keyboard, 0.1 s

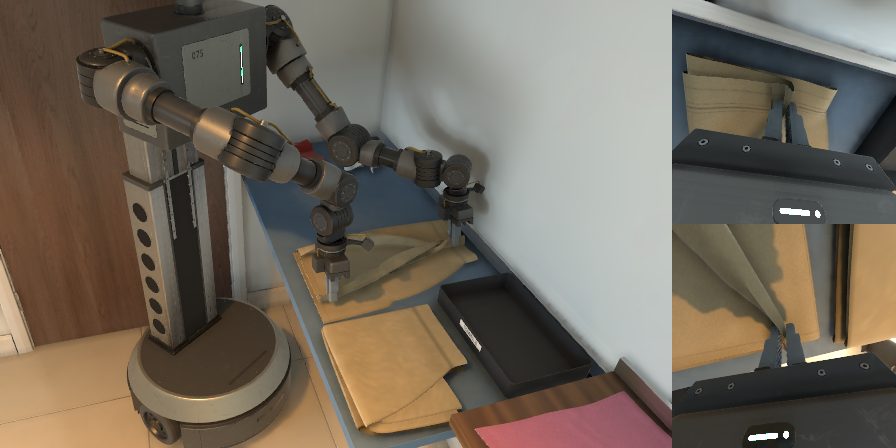R 37 889 1021, 5 99 -12, 35 -13 -93, 8. L 376 891 1276, 11 99 -7, 32 -10 -94, 7. Base. Camera 924, 3 56 83, 100 -5 0

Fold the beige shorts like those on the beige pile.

R> f2 s1 k2 l1 x3 L> f1 s1 k2 l1 x1
